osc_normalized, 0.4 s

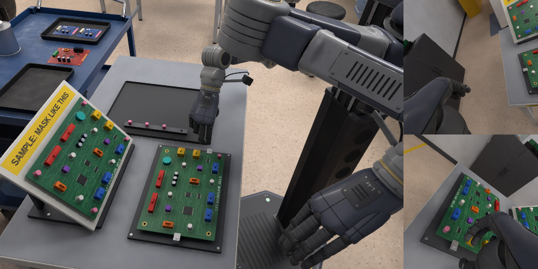R 330 -84 77, 0 0 -100, 58 82 0, 29, tips 15 25 125, 24 69 125, 6 69 126, -10 40 66, -21 39 59. L 328 382 308, 0 0 -100, -100 0 0, 96, tips 15 12 123, 21 -106 124, 4 -106 125, -13 -107 122, -28 -104 102. Base. Camera 596 540 751, -26 -66 -70, -94 33 4

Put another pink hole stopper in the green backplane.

[0.421, -0.522, -0.049, 0.001, -0.002, -0.429, 0.39, 0.000, 0.000, 0.000, 0.000, 0.000, 0.000, 0.000, 0.000, 0.000, 0.000, 0.000, 0.000, 0.000, 0.000, 0.000, 0.000, -0.002, 0.001, 0.000, 0.000, 0.000, -1.00, 0.000, 0.000, 0.000, 0.000, 0.000, 0.000, 0.000, 0.000, 0.000, 0.000, 0.000, 0.000, 0.000, 0.000, 0.000, 0.000, 0.000, 0.000]
